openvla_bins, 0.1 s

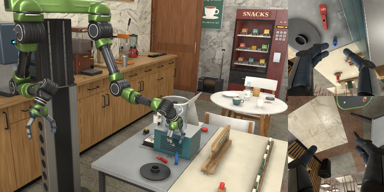R -515 187 1388, 10 98 16, 73 -18 66, 100, tips 0 -59 145, 12 58 147, -12 58 146. L 191 275 1626, 3 98 20, 88 -13 47, 36, tips 0 28 146, 12 -26 147, -12 -26 147. Base. Camera 1623, 3 -96 -29

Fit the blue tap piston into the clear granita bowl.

128 128 128 128 128 128 202 128 128 128 128 128 128 128 128 128 128 132 129 127 128 128 73 128 128 128 128 128 128 128 128 128 128 128 128
